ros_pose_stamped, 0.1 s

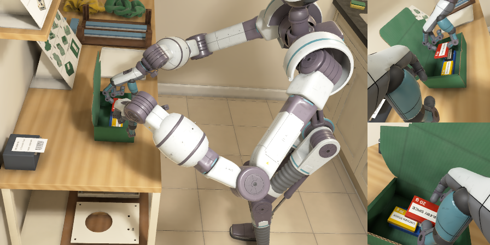R 761 6 102, 11 19 -98, 99 -4 10, 28, tips 24 25 136, 24 92 138, 9 56 79. L 736 222 153, 8 -15 -99, -48 86 -17, 23, tips 24 -28 133, 25 -89 135, 9 -54 93. Base. Camera 722 1583 1246, -12 -78 -61, -99 7 11
right_pose: {position: {x: 0.7614, y: 0.0059, z: 0.1021}, orientation: {x: -0.714, y: -0.692, z: -0.106, w: 0.031}}
right_gripper: {position: 0.0284}
right_thumb: {thumb_x: 0.0244, thumb_y: 0.0250, thumb_z: 0.1356}
right_index: {index_x: 0.0241, index_y: 0.0917, index_z: 0.1377}
right_middle: {middle_x: 0.0086, middle_y: 0.0559, middle_z: 0.0790}
left_pose: {position: {x: 0.7355, y: 0.2222, z: 0.1534}, orientation: {x: -0.252, y: 0.964, z: -0.083, w: 0.019}}
left_gripper: {position: 0.0234}
left_thumb: {thumb_x: 0.0240, thumb_y: -0.0276, thumb_z: 0.1328}
left_index: {index_x: 0.0250, index_y: -0.0886, index_z: 0.1350}
left_middle: {middle_x: 0.0087, middle_y: -0.0543, middle_z: 0.0928}
base: {forward: 0.0000, left: 0.0000, turn_left: 0.000}

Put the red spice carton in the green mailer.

right_pose: {position: {x: 0.7633, y: 0.0071, z: 0.0891}, orientation: {x: -0.714, y: -0.692, z: -0.106, w: 0.031}}
right_gripper: {position: 0.0130}
right_thumb: {thumb_x: 0.0246, thumb_y: 0.0297, thumb_z: 0.1342}
right_index: {index_x: 0.0251, index_y: 0.0873, index_z: 0.1362}
right_middle: {middle_x: 0.0086, middle_y: 0.0559, middle_z: 0.0789}
left_pose: {position: {x: 0.7357, y: 0.2228, z: 0.1532}, orientation: {x: -0.252, y: 0.964, z: -0.083, w: 0.019}}
left_gripper: {position: 0.0237}
left_thumb: {thumb_x: 0.0240, thumb_y: -0.0267, thumb_z: 0.1334}
left_index: {index_x: 0.0245, index_y: -0.0888, index_z: 0.1350}
left_middle: {middle_x: 0.0087, middle_y: -0.0543, middle_z: 0.0932}
base: {forward: 0.0001, left: 0.0001, turn_left: 0.000}
